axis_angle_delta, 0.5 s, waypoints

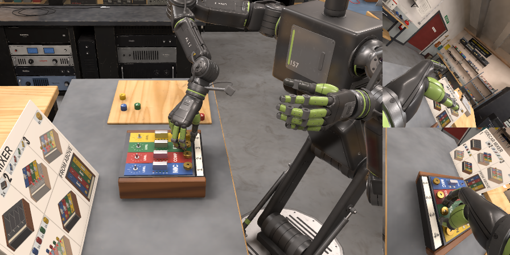R 473 -88 91, -1 1 -100, 95 31 -1, 33, tips 15 23 124, 24 70 125, 7 71 125, -10 40 66, -21 39 60. L 469 255 419, 63 -77 9, -76 -64 -13, 96, tips 15 12 123, 21 -106 124, 4 -106 125, -13 -107 122, -28 -104 102. Base. Camera 1007 710 782, -47 -69 -55, -83 56 2

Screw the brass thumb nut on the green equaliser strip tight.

right position: 0.0 0.0 0.1; rotation: -0.14 -0.10 0.98 0.6; gripper: 2.4; thumb: 0.0 0.5 0.0; index: 0.0 -0.4 0.0; middle: 0.0 -0.5 0.0; ring: 0.0 0.0 0.0; little: 0.0 0.0 -0.1
left position: 0.0 0.1 0.0; rotation: -0.61 -0.74 0.27 0.1
base: 0.0 0.0 0.0
